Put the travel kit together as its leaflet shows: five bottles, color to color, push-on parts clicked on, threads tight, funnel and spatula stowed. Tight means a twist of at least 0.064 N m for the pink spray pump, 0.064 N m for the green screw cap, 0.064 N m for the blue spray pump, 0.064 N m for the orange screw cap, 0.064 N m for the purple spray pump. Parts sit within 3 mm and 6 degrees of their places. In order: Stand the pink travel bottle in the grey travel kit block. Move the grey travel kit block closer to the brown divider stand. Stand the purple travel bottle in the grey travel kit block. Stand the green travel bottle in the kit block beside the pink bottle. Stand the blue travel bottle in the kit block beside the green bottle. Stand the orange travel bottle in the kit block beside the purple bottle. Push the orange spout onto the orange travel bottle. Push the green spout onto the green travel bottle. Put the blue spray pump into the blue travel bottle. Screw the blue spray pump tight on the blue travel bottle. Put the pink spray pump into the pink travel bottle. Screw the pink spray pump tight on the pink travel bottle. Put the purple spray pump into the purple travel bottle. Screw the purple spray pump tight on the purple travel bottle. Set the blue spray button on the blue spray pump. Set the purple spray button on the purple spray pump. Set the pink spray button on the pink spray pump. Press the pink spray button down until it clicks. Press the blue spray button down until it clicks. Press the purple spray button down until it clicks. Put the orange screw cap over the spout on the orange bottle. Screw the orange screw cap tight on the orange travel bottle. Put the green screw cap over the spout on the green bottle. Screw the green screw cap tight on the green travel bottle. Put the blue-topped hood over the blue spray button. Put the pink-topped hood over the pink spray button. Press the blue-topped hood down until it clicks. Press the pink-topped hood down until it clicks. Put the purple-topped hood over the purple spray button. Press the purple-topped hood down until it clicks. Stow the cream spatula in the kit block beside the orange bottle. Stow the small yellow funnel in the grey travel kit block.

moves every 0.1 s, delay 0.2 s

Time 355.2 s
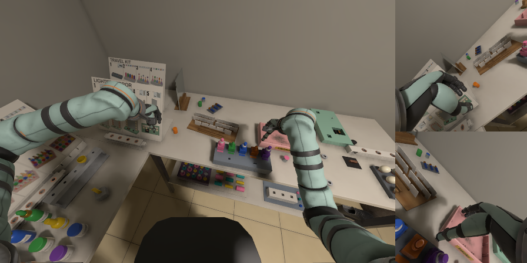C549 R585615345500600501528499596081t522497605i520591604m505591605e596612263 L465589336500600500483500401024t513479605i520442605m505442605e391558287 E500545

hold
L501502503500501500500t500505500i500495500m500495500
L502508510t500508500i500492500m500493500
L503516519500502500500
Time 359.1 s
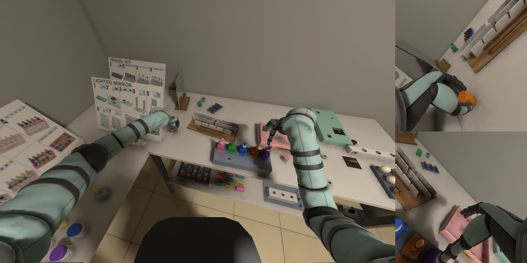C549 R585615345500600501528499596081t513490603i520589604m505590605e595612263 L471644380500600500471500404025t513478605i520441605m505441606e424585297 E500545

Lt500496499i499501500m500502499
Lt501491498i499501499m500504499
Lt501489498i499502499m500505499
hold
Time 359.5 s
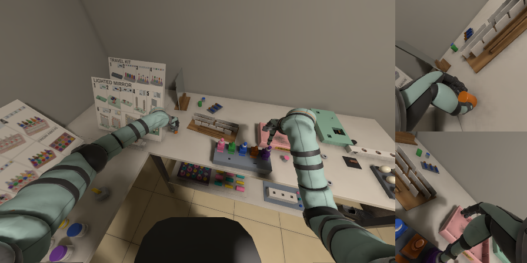C549 R585615345500600501528499596081t513490603i520589604m505590605e595612263 L471644380500600500471500404022t513479605i521444606m505443605e424585297 E500545

Li500504499
hold
Lm500506498
hold
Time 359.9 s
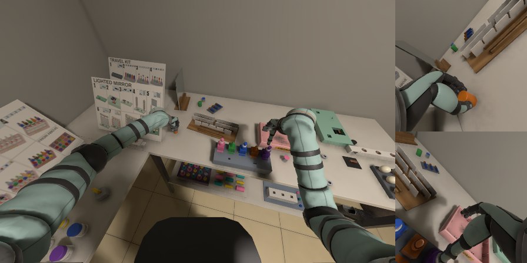C549 R585615345500600501528499596081t513490603i520589604m505590605e595612263 L471644380500600500471500404021t513476605i520443605m505443606e424585297 E500545

Li499504499
Lt500490497
hold
L499498499
hold
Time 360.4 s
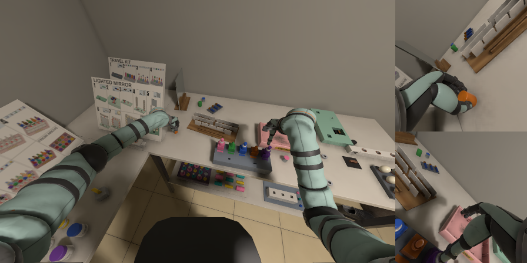C549 R585615345500600501528499596081t513490603i520589604m505590605e595612263 L471644380500600500471500404020t513476605i520444605m505443606e424585297 E500545

hold
hold
R500490499 L499489499t500489497i499505499
R500482499 L499479498501499499500m500507498
R499482499 L501470496e490488503
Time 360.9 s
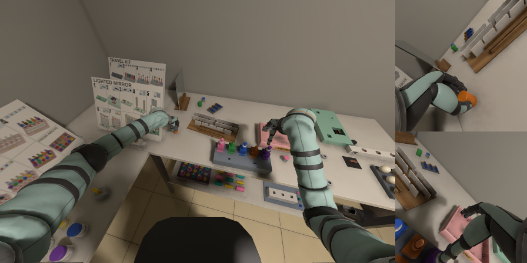C549 R585615345500600501528499596081t513490603i520589604m505590605e595612263 L471644380500600500471500404020t513476605i520444605m505443606e424585297 E500545

R499484499 L505464492500498500500e490485504
R499489499 L513463483499494500500
L520464474500490500500
L523465470500488500500
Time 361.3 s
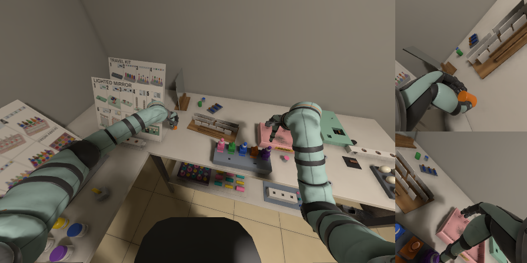C549 R585608345500600501528499596081t513490603i520589604m505590605e595610267 L472632378500600501473501404020t513476605i520444605m505443606e420581298 E500545

L524466470499487500500
L525467470499488500500
L525467469500488500500
L525467469500488500500
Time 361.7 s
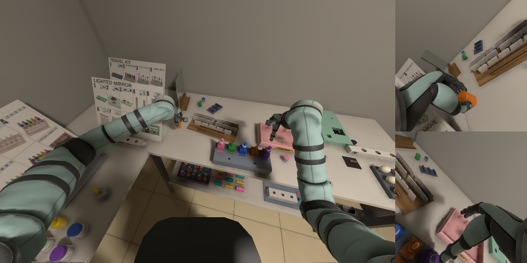C549 R585607345500600501528499596081t513490603i520589604m505590605e594610267 L482617366500600500490500401020t513476605i520444605m505443606e419579299 E500545

L524467469499488500500
R500498498 L524467469499487500500e524483514
L525467469499487500500e526476515
L525467469499488500500e526465516
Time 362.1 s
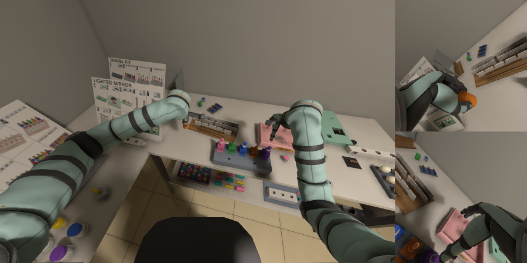C549 R585607345500600501528499596081t513490603i520589604m505590605e594610267 L494601352501600501511501401020t513476605i520444605m505443606e428573304 E500545

L526466469499489500500e524441517
L525466468499488500500e525421513
L523466469499487500500e529415504
L520469472499488500500e529426496
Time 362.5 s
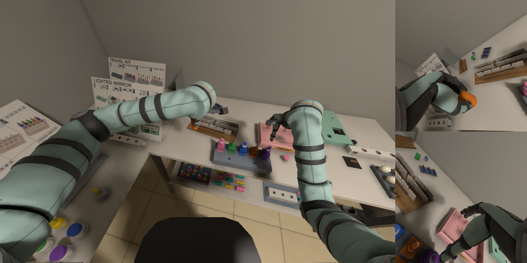C549 R585607345500600501528499596081t513490603i520589604m505590605e594610267 L505587338501600501528501404020t513476605i520444605m505443606e439548310 E500545

Re501501503 L518473475499490500500e529439490
L514480482499493500500e522455488
L509484488499495500500e515468489
L503492493e508485494
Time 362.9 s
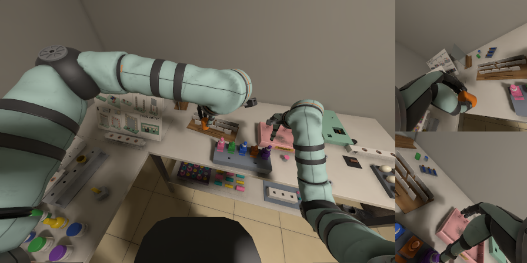C549 R585607345499600501529499596081t513490603i520589604m505590605e594610267 L513576328500600501543501409020t513476605i520444605m505443606e448524308 E500545

L500497497
hold
hold
hold
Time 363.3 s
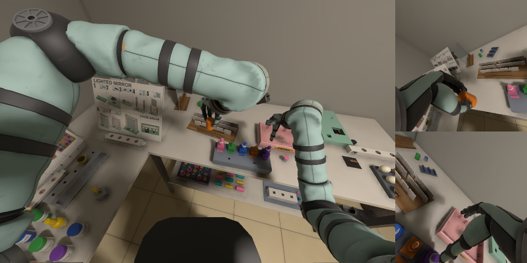C549 R585607345500600501528499596081t513490603i520589604m505590605e594610267 L515573325500600500547500411020t513476605i520444605m505443606e453516305 E500545

hold
hold
R498498498 L498499498
hold
R498498499
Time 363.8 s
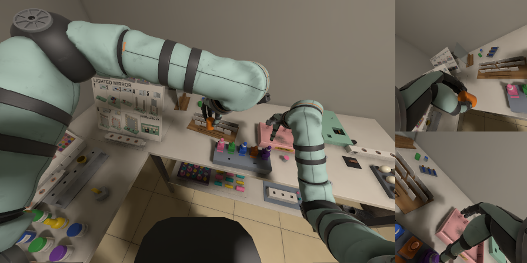C549 R585607345500600501528499596081t513490603i520589604m505590605e594610267 L515573325500600500546500411020t513476605i520444605m505443606e453516305 E500545

hold
hold
B500497500
B500488500
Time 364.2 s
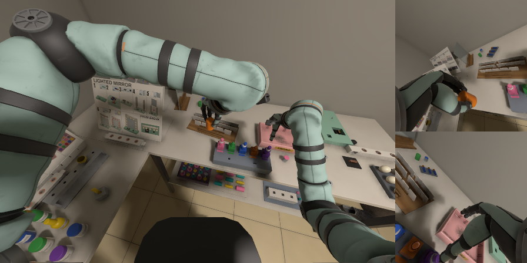C549 R585607345500600501528499596081t513490603i520589604m505590605e594610267 L515573325500600500546500411020t513476605i520444605m505443606e453516305 E500545

B499475501
B498462502
B498452502
B498444502
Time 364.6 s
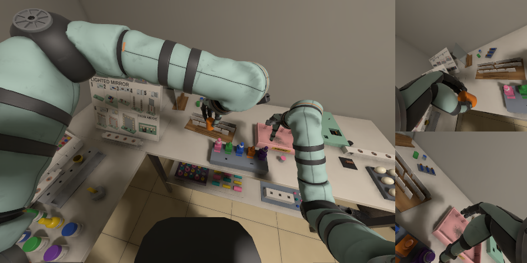C549 R586606345500600501528499596081t513490603i520589604m505590605e595610267 L516573325501600500546499411020t513476605i520444605m505443606e454516305 E500545

R502500499500500500500 B498440502
B498439502
B498442502
R497497499 B498447502
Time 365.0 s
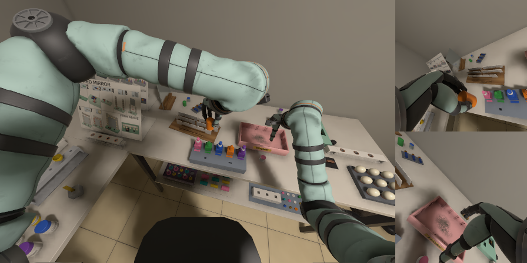C549 R585607345500600501528499596081t513490603i520589604m505590605e590610267 L515573325500600500546500411020t513476605i520444605m505443606e449516306 E500545

B498454501
B498464501
B499476501
B500489500
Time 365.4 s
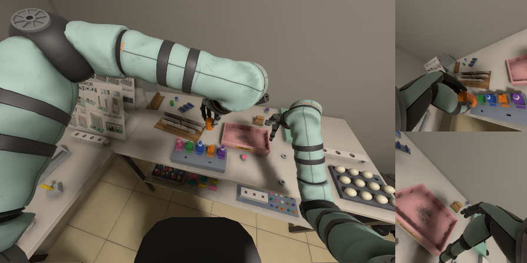C549 R584607345500600501528499596081t513490603i520589604m505590605e590610267 L514573325500600500546500411020t513476605i520444605m505443606e449516305 E500545

hold
hold
hold
L503498498
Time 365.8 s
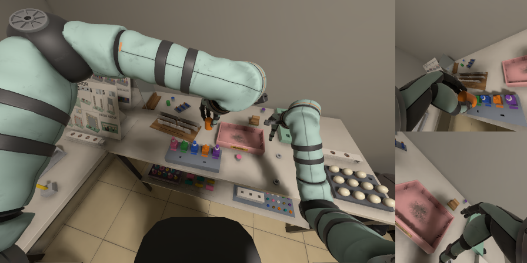C549 R584607345500600501528499596081t513490603i520589604m505590605e593610268 L514573325500600500546500411020t513476605i520444605m505443606e451516305 E500545

hold
R502499499
hold
L497499499500500499500
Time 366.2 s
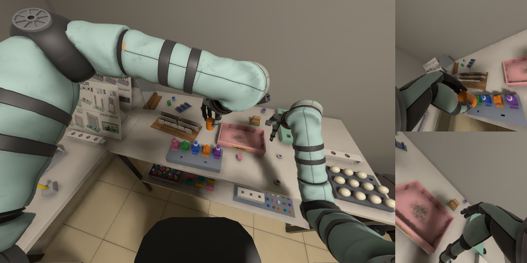C549 R585607345500600501529499596081t513490603i520589604m505590605e594610267 L515573325500600500546500411020t513476605i520444605m505443606e452516305 E500545

hold
Rt500502500i500496501m500498500
R493498495502500499500t500505501i500493501m500494500
R483498491505500499500i500493501
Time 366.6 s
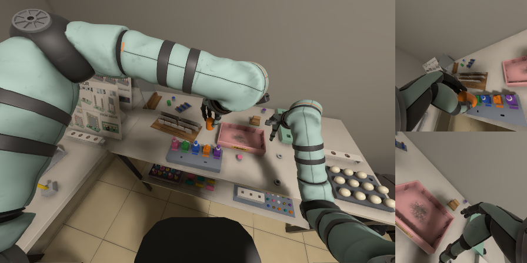C549 R585607345500600501528499596081t513490604i520588604m505590605e594610267 L515573325501600500546500411020t513476605i520444605m505443606e453516305 E500545

R471498486508500498500t500508501i500494500m500494500
R461499482511499497500i500495500m500494500
R455499479513499496500i500496500m500494500 L498505501e502503501
R452499478514500496500t500504500i500495500m500494500 L499513504e502503501
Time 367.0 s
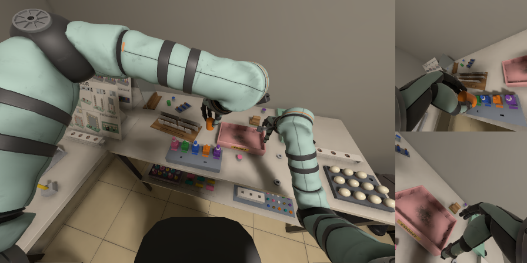C549 R573607340503599513528487595070t513498605i520579605m505582605e590614262 L515573325500600500546500411020t513476605i520444605m505443606e452516305 E500545

R451499478514499496500t500504500i500495500m500495500 L500522507
R451499478514499496500i500495500m500495500 L500530511
R451500478514499496500t500504500i500495500m500495500e488506492 L500536513
R451500478514499496500t500504500i500495500m500495500e488504497 L499540514
